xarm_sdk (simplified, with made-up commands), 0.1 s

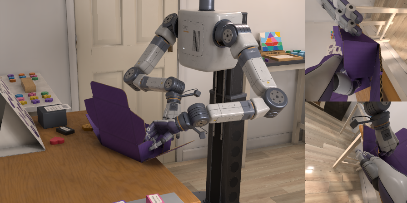R 357 189 839, 5 6 -100, 63 78 7, 30, tips 55 104 75, 27 144 97, 4 154 102, -18 144 98, -40 123 85. L 559 295 869, 79 0 -62, -2 100 -2, 0, tips 15 -40 123, 20 -52 125, 3 -51 125, -12 -51 122, -28 -49 109. Base. Camera 1378 1544 1493, -53 -80 -28, -83 55 0
right.set_servo_cartesian([356.9, 188.9, 838.8, 175.8, 0.2, 141.0])
right.set_gripper_position(265)
right.move_thumb(55.2, 103.7, 74.5)
right.move_index(26.6, 143.6, 96.8)
right.move_middle(4.2, 153.7, 101.7)
right.move_ring(-17.6, 143.9, 98.2)
right.move_little(-39.9, 122.8, 85.4)
left.set_servo_cartesian([558.9, 294.8, 868.6, -178.2, 51.8, -177.6])
left.set_gripper_position(0)
left.move_thumb(14.6, -40.0, 123.5)
left.move_index(19.7, -52.2, 125.5)
left.move_middle(2.6, -50.9, 124.7)
left.move_ring(-11.9, -50.9, 121.7)
left.move_little(-27.8, -49.1, 109.5)
base.move(0.0, 0.0, 0.0)

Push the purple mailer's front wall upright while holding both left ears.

right.set_servo_cartesian([365.3, 187.3, 838.8, 175.8, 0.2, 141.0])
right.set_gripper_position(261)
right.move_thumb(55.1, 103.9, 74.7)
right.move_index(26.7, 143.8, 96.2)
right.move_middle(4.2, 152.9, 101.9)
right.move_ring(-17.9, 144.5, 97.6)
right.move_little(-40.1, 122.9, 85.2)
left.set_servo_cartesian([569.9, 291.5, 867.6, -179.2, 52.1, -172.4])
left.set_gripper_position(4)
left.move_thumb(17.5, -69.1, 109.4)
left.move_index(19.5, -33.5, 116.5)
left.move_middle(5.0, -41.0, 118.7)
left.move_ring(-11.5, -48.6, 120.8)
left.move_little(-27.7, -49.0, 109.5)
